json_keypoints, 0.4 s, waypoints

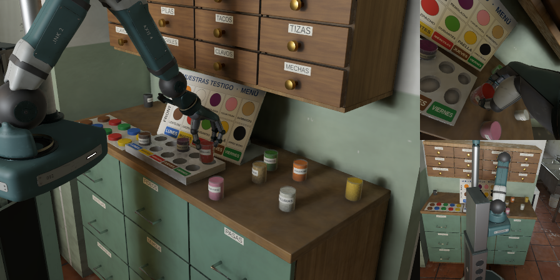R 288 451 974, 1 0 -100, 47 88 0, 37, tips 15 22 124, 22 74 125, 4 74 125. Base. Camera 893 -644 1500, -44 81 -38, 88 47 0
{"arm": {"points": [287.4, 450.9, 1094.4, 275.0, 425.7, 974.3, 301.8, 476.2, 974.6], "thumb": [14.7, 21.6, 124.0], "index": [21.8, 73.6, 125.3], "middle": [3.8, 74.0, 125.0]}, "base": [0.0, 0.0, 0.000]}

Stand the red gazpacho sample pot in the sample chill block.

{"arm": {"points": [138.3, 497.6, 1080.3, 134.3, 476.7, 960.3, 142.2, 518.3, 960.3], "thumb": [16.9, 45.5, 117.1], "index": [20.8, 56.6, 121.2], "middle": [4.7, 65.7, 122.8]}, "base": [0.2, 0.0, 0.000]}
